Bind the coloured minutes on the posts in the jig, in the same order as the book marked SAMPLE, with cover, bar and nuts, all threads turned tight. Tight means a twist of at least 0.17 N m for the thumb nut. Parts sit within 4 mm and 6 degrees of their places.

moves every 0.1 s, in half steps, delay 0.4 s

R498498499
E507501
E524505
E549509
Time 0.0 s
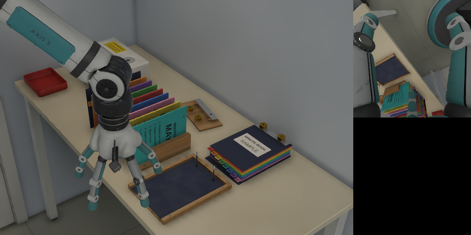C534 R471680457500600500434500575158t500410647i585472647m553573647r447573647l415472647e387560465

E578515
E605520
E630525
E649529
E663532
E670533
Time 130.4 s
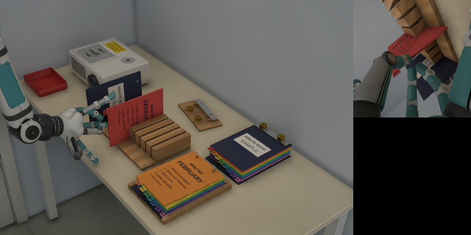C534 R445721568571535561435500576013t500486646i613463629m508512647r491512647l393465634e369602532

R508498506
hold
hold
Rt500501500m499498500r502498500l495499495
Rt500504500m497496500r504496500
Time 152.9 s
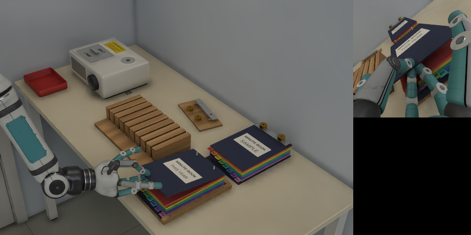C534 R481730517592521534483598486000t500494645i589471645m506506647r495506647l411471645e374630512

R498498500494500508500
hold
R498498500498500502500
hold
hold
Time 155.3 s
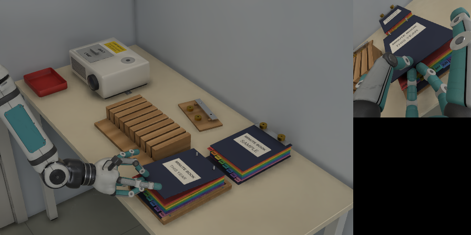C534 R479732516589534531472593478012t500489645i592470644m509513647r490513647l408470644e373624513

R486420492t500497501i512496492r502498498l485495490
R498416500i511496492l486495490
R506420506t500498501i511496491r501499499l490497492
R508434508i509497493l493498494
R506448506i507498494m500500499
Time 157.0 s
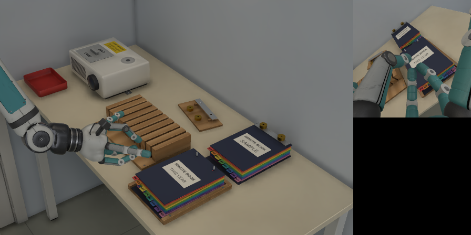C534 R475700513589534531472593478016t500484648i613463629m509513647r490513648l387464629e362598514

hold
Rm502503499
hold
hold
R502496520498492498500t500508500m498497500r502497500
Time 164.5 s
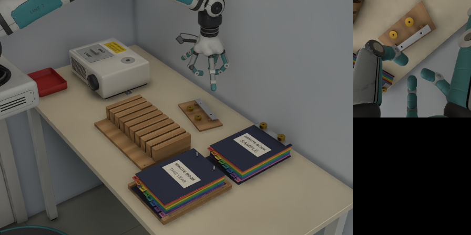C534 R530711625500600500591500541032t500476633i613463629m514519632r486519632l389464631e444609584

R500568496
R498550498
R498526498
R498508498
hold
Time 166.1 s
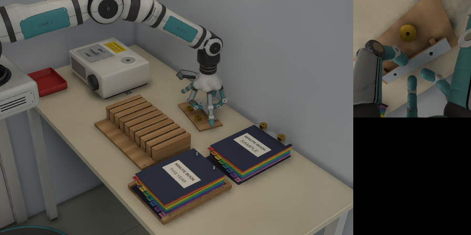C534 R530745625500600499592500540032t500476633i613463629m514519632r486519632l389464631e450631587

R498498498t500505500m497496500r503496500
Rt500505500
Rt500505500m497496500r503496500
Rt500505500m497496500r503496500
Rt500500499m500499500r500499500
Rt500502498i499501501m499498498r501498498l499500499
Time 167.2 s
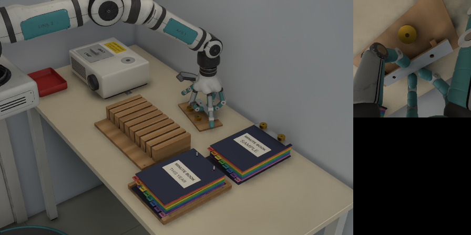C534 R530746625500600499592500540022t500481633i613463629m511515633r489516633l389464631e450633587

R500460500i494502505l504501503
R498442498i494502504l503501502
R496428492i497501502l504501503
R497424472500498502500l502501501
R497434448500496502500i497501502
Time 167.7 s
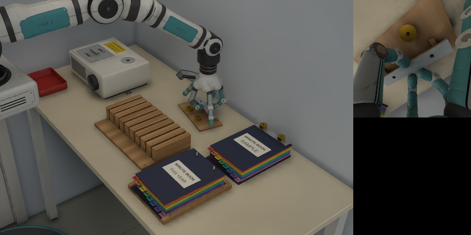C534 R530743625500600499592500540021t500481633i605466636m510515633r489515632l398467638e450630587

R495458422500494502500
R494482406498494502500
R494494400498494502500
R494496400500494502500
R494498400500492502500
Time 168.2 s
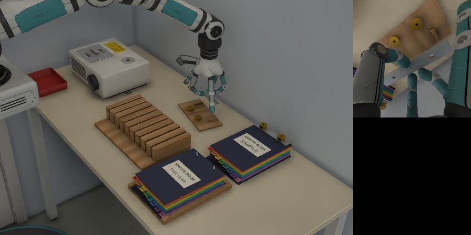C534 R530728621500600499591500541021t500481633i600467640m510515633r490515632l402468641e447616583

R494498400498492502500
R492498400498494502500
R492496400498494502500
R494496400498492502500
R494496400498492502500m499494497r501495497l494498496
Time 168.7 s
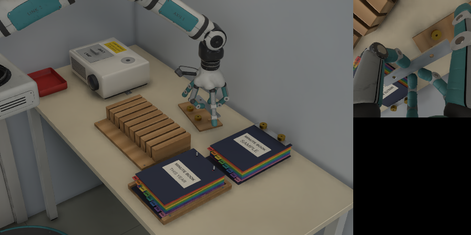C534 R528724593498600499588502548021t500481633i597468642m510515633r490515632l406470644e447605570

R492498400498494502500
R492498400498494502500
R494496404498494502500
R494498414498494502500
R493508436
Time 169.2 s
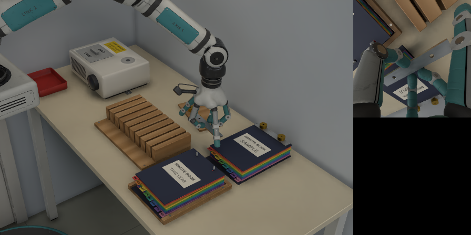C534 R527724566496600498584504553021t500481633i597468642m510515633r490515632l406470644e447601558

R495518460498496500500
R496514484
R498504496
hold
R498496500
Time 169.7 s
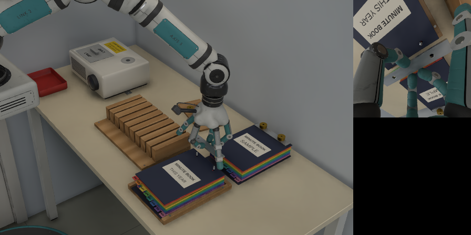C534 R526725542495600497582506558021t500481633i597468642m510515633r490515632l403469642e448600547

R498498500
R496508500
R496518500502502498500
R496522500m500494496r500494497
R496520500502502498500
R496510502
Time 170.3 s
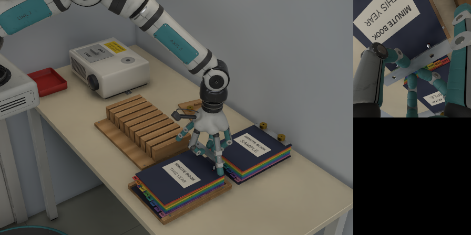C534 R526727540495600496581506559021t500481633i597468642m510515633r490515632l403469642e448601546

hold
hold
R498498500
hold
R498498500494498506500
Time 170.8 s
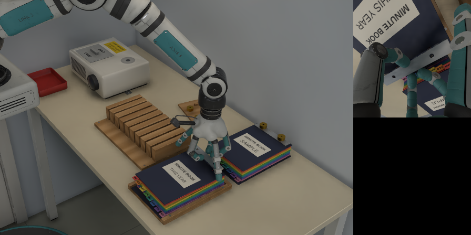C534 R525732540496600497582505558021t500481633i597468642m510515632r489515632l403469642e449603545

R498498500488496510500
R500504502490498506500
R498506500496500502500m501495498r499495498l498499498
R498508500
R498510500
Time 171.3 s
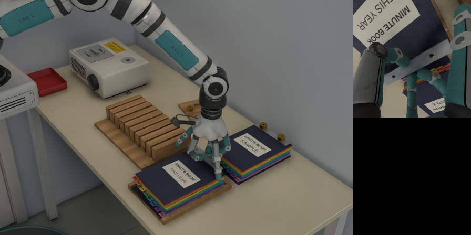C534 R525732540493600494581509558021t500481633i597468642m510514632r489514632l403469642e450604546

R498510500
R496508500
R496508500
R498508500
hold
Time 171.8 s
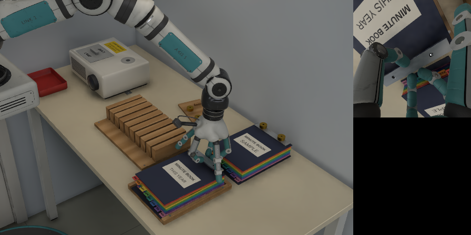C534 R525735540491599491580512558021t500481633i597468642m511514632r489514632l405469643e451607547

hold
hold
R496502500t500504498m500498499r500498499l497499498
Rt500500501m500499500r500499500l499500500
Rt500499500m500501500r500501500
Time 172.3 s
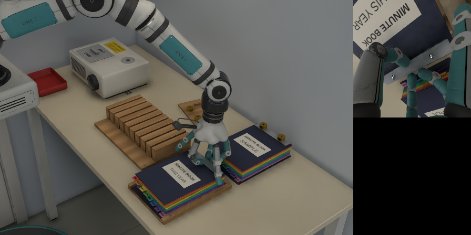C534 R525737540491599491580512558021t500480633i597468642m511514632r489514632l405469643e452609547

Rm501501500r499501500
R498498500t500498500r499501500
Rt500498500i501500499m502501500r498502500
Rt500496500i507498495m503504500r497504500l493497495
Rt500497499i510497493l488496491
Ri511496492l488496491
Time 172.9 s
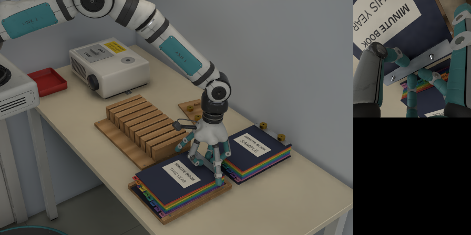C534 R525737540491599491580512558023t500479633i597468642m511515632r488515632l405469643e452609547

Ri509497492r500501500l489496491
R498494500i506498494m500501501l492498493
R498486500
R498476500l497499497
R498466500
R496456500
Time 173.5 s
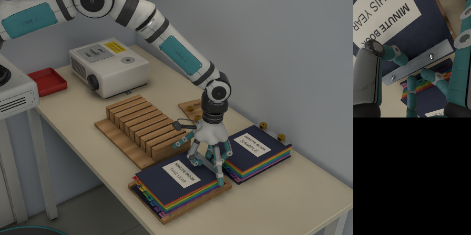C534 R525737540491599491580512558032t500476633i607465635m514519632r486519632l394466635e452609547

R496450500
R498452500
R498464500
R498478500
R498490500
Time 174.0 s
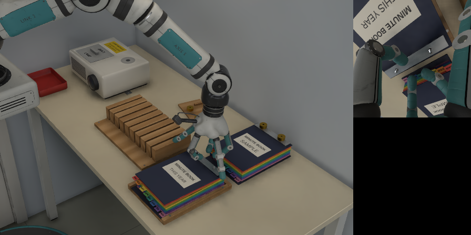C534 R525730540492599491580512558032t500476633i607465634m514520633r486519632l388463629e450605547

hold
hold
Rt500498502i504499497m501502502r498502502
Rt500484511m510513511r490513511
Rt500460517m524532517r476533517
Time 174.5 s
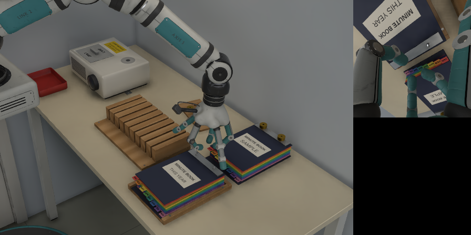C534 R525723540492599491580512558032t500476633i607465634m514520633r486519632l387463629e448600547

Rt500448513i503499497m531542513r470542513
Rt500452503m528538503r472538504
Rt500470497
Rm510513497r490514497
Ri501500499
Rm502504499
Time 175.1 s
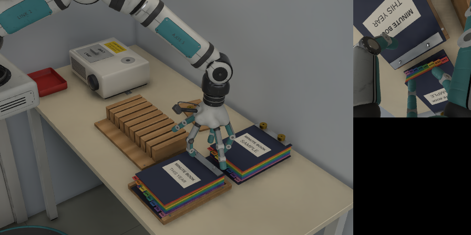C534 R525723540491599491580512558082t500450648i610464631m529539648r471539647l387463629e448600547

hold
R498498510502498500500t500508500m498498500r502497500
R497498528502496498500t500512500m496494500r504494500
R495498550502494498500t500512500m494492500r506492500
R495498568504492496500t500509500m494491500r506492500
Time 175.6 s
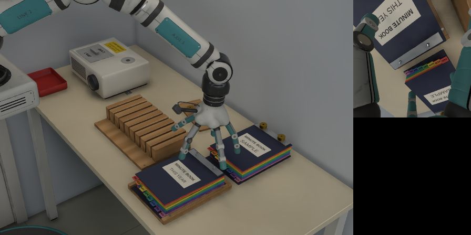C534 R525723540491599491580512558158t500410647i612464629m553572647r447573647l387463629e448600547

R494498582506490496500t500506500m494492500r506492500
R492498592506488496500t500504500m494492500r506492500
R492500598506488496500t500504500m494492500r506492500
R494500600506490496500t500505500m494491500r506492500
R494500600506490496500t500506500m494491500r506492500
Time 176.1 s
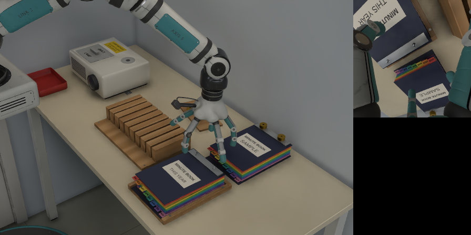C534 R525723550493600493578509562141t500424647i613464629m547564647r453564647l387463629e447599551

R494500600506488494500t500507500m494491500r506491500
R494500598504490494500t500507500m493491500r506491500
R492500598502494498500t500508500m493491500r507491500
R494502598502496498500t500508500m493491500r507491500
R494506596t500508500m493491500r507491500
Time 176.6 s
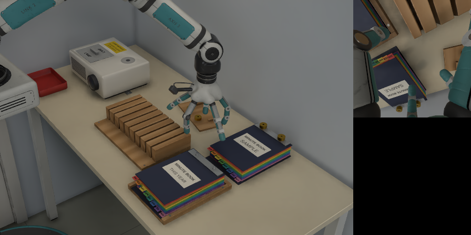C534 R524723573497600497572504569119t500431647i613464629m539553647r461554647l387463629e446599563

R494520582502500500500t500508500m493490500r507491500
R497544558t500509500m493490500r507490500
R497554534t500510499m493490499r507490499
R498550512t500511499m493490499r507490499
R498534502t500511500m493490500r507490500
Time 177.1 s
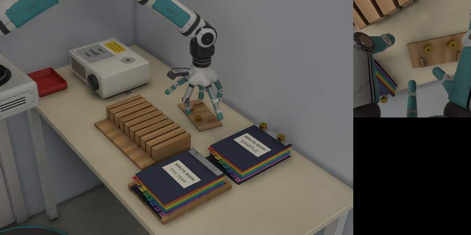C534 R523724603500600499567500574087t500443647i613464629m528539647r471540647l387463629e444602575

Rt500511500m494491500r507490500
Rt500511500m497496500r503496500
Rt500511500m497497500r503496500
R500498498t500511500
Rt500503499i499500501m496495498r504495498l501500501
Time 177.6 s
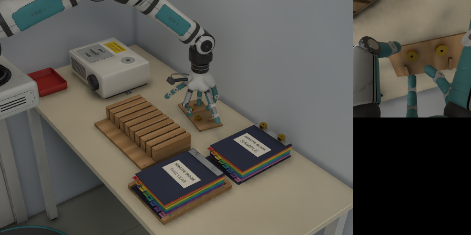C534 R522736612500600500567501574053t500458646i613464629m518525647r481526647l387463629e447612580

Rt500511494i495501504m492489494r508489494l505502504
Rt500502500i500499500m501500500r500500499l499500500
Rt500504499i500500501m499499499r501499499l499500500
Rt500507497i496501503m497496497r503496497l503501502
Rt500498502i501500499m503504502r498503502l499500499
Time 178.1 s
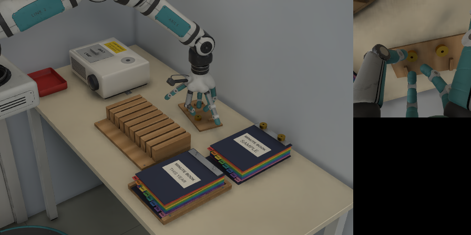C534 R522737612500600500567500574033t500474646i613464629m513519647r486519647l387463629e447612580

Rt500498501i502500499m501501501r499502501
Rt500502500i499501501m499499500r501499500l498499498
Rt500498502i501500499m502503502r497503502l494498494
R498504500i501499499l496498496
R498516498t500496502i502499498r497504502
